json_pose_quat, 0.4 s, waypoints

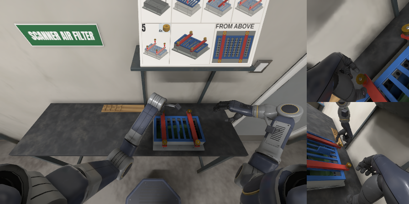R 453 -378 181, 21 31 -93, 53 76 38, 65, tips 15 7 124, 21 86 126, 4 87 125, -12 87 122, -28 89 109. L 545 -61 104, -1 0 -100, -97 26 0, 25, tips 15 -19 124, 15 -74 125, 6 -43 74, -10 -40 66, -21 -39 59. Base. Head 0 49. Camera 112 -2 685, 66 0 -75, 0 -100 0
{"right": {"position": [0.453, -0.378, 0.181], "rotation": [0.055, 0.295, 0.936, 0.183], "gripper": 0.065, "thumb": [0.015, 0.007, 0.124], "index": [0.021, 0.086, 0.126], "middle": [0.004, 0.087, 0.125], "ring": [-0.012, 0.087, 0.122], "little": [-0.028, 0.089, 0.109]}, "left": {"position": [0.545, -0.061, 0.104], "rotation": [0.004, 0.608, -0.794, 0.000], "gripper": 0.025, "thumb": [0.015, -0.019, 0.124], "index": [0.015, -0.074, 0.125], "middle": [0.006, -0.043, 0.074], "ring": [-0.010, -0.040, 0.066], "little": [-0.021, -0.039, 0.059]}, "base": [0.000, 0.000, 0.000], "head": [0.001, 0.850]}

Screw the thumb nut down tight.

{"right": {"gripper": 0.064, "thumb": [0.015, 0.006, 0.124], "ring": [-0.013, 0.087, 0.122]}, "left": {"position": [0.544, -0.066, 0.127], "rotation": [0.003, 0.732, -0.681, -0.001], "gripper": 0.024, "middle": [0.006, -0.043, 0.075], "ring": [-0.010, -0.040, 0.065]}}
